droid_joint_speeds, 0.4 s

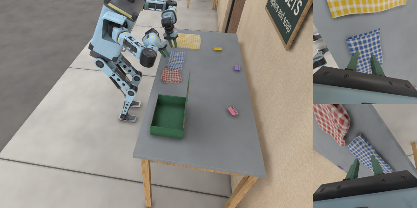R joints 103 41 -91 142 39 -99 39, 414 -144 76, 57 -1 -82, -70 52 -49, 35. L joints 111 17 -90 113 64 -91 -21, 457 10 79, 32 -2 -95, 85 -45 29, 35. Torso joints 387. Base. Camera 554 -1558 973, -11 69 -71, 99 15 0

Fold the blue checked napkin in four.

[-0.09, -0.08, 0.15, -0.08, 0.08, -0.08, 0.52, 0.66, 0.05, -0.04, 0.02, -0.33, 0.27, 0.12, -0.90, 0.66, -0.001, 0.000, 0.000, 0.000]
